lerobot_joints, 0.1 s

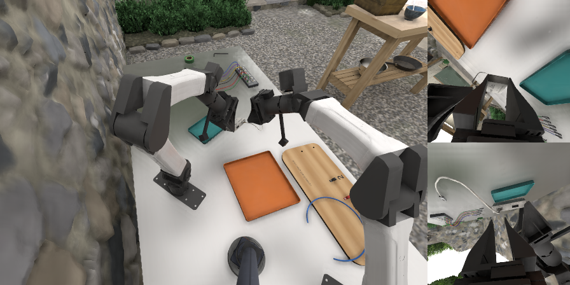R joints 50 42 58 31 63 -18, 389 199 127, 7 80 -60, -99 14 7, 24. L joints -10 -13 128 43 60 -1, 323 260 94, 42 -44 -80, 6 89 -45, 39. Camera -99 42 637, 50 34 -80, 56 -83 0
{"right_j1.pos": 50.2, "right_j2.pos": 42.4, "right_j3.pos": 58.5, "right_j4.pos": 31.2, "right_j5.pos": 62.8, "right_j6.pos": -17.6, "right_grip.pos": 31, "left_j1.pos": -9.8, "left_j2.pos": -13.4, "left_j3.pos": 127.8, "left_j4.pos": 42.8, "left_j5.pos": 60.0, "left_j6.pos": -1.0, "left_grip.pos": 52}

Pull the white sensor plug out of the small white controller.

{"right_j1.pos": 51.0, "right_j2.pos": 46.7, "right_j3.pos": 53.8, "right_j4.pos": 32.8, "right_j5.pos": 62.4, "right_j6.pos": -18.0, "right_grip.pos": 31, "left_j1.pos": -9.8, "left_j2.pos": -13.4, "left_j3.pos": 127.8, "left_j4.pos": 42.8, "left_j5.pos": 60.0, "left_j6.pos": -1.0, "left_grip.pos": 39}
